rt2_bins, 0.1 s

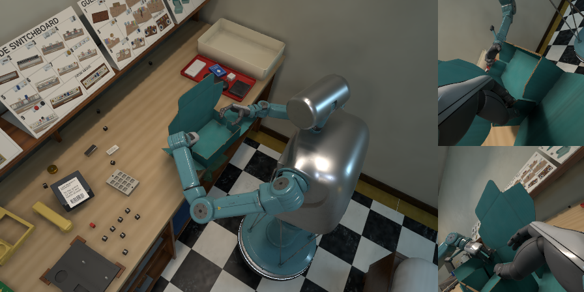R 488 -108 885, 4 100 -6, 96 -3 27, 48, tips 21 16 124, 21 79 126, 4 79 125. L 572 114 859, 31 -5 -95, 15 99 0, 0, tips 15 -40 124, 21 -51 125, 4 -52 124. Base. Camera 121 792 2017, 23 -53 -81, -86 -50 8

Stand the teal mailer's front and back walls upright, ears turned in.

0 129 128 127 127 133 128 104 127 127 128 128 128 128 128 128 128 128 128 128 128 128 128 255 127 134 132 129 124 131 128 126 129 128 128 128
